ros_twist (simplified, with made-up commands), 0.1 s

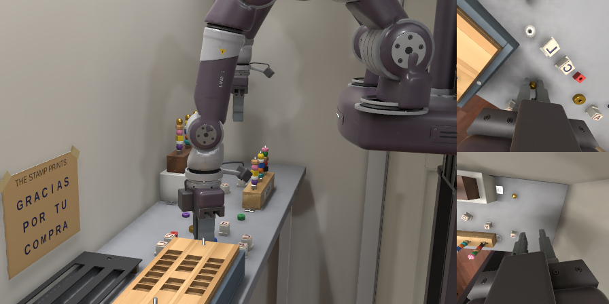R 430 -338 162, 0 0 -100, 21 -98 0, 26. L 391 276 14, 0 -1 -100, 52 -85 1, 15. Base. Camera 182 1201 424, 17 -96 -23, -98 -18 2

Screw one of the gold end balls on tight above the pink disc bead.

right_twist: {linear: {x: 0.000, y: 0.000, z: 0.000}, angular: {x: 0.00, y: 0.00, z: 0.00}}
right_gripper: {position: 0.026}
left_twist: {linear: {x: 0.002, y: -0.007, z: 0.050}, angular: {x: 0.00, y: 0.00, z: 0.00}}
left_gripper: {position: 0.010}
cmd_vel: {linear: {x: 0.000, y: 0.000}, angular: {z: 0.00}}
